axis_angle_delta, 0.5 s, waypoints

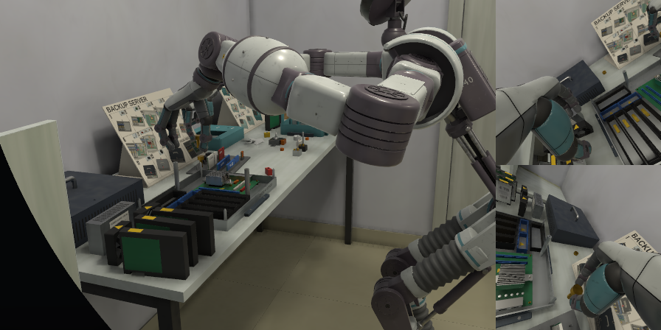R 787 54 932, 3 4 -100, 58 81 5, 8, tips 21 38 153, 23 78 155, 9 55 78. L 591 459 1016, 1 0 -100, -100 1 -1, 63, tips 22 -17 153, 30 -99 154, 6 -100 154. Base. Camera -33 1528 1325, 38 -88 -29, -92 -39 -4

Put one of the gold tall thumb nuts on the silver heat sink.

right position: -6.6 8.8 -1.6; rotation: -0.02 0.03 1.00 5.6; gripper: 0.0; thumb: 0.1 0.9 -0.2; index: 0.1 -0.9 -0.2; middle: 0.0 0.0 0.0
left position: 0.0 0.0 0.0; thumb: 0.0 0.0 0.0; index: 0.0 0.1 0.0; middle: 0.0 0.0 0.0
base: 0.0 0.0 0.0
